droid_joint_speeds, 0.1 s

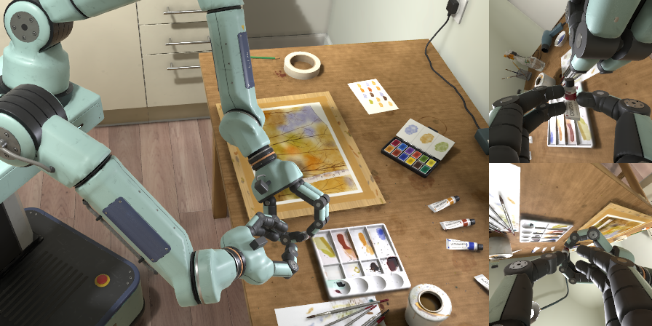R joints -23 72 -29 68 66 71 144, 757 140 151, 15 85 -50, -91 32 26, 19, tips 0 -22 176, 15 20 178, -15 20 178. L joints 18 50 11 106 -11 -31 23, 788 204 115, 79 -28 -54, -61 -45 -66, 17, tips 0 21 158, 15 -18 160, -15 -18 160. Torso joints 516. Camera 1010 -501 1077, -33 61 -72, 85 52 4

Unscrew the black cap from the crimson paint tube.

[0.01, 0.02, 0.00, -0.03, 0.00, 0.00, 0.01, 0.87, 0.000, 0.000, 0.000, 0.000, 0.000, 0.000, 0.000, 0.000, 0.000, 0.04, 0.01, -0.04, 0.14, -0.12, -0.36, -0.14, 0.98, 0.000, 0.000, 0.000, 0.000, 0.000, 0.000, 0.000, 0.000, 0.000, 0.001]
